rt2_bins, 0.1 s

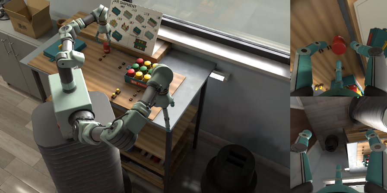R 377 -317 1275, 0 0 -100, 0 100 0, 142, tips 0 -82 147, 71 41 147, -71 41 147. L 344 697 987, 0 0 -100, 71 71 0, 69, tips 0 43 146, 37 -21 147, -36 -21 146. Base. Camera 37 -1173 2340, 21 66 -72, 95 -32 -2

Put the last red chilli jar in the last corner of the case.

0 128 128 128 128 128 128 0 128 128 128 128 128 128 128 128 128 128 128 124 128 128 128 139 128 125 128 125 129 128 130 129 128 128 128 128
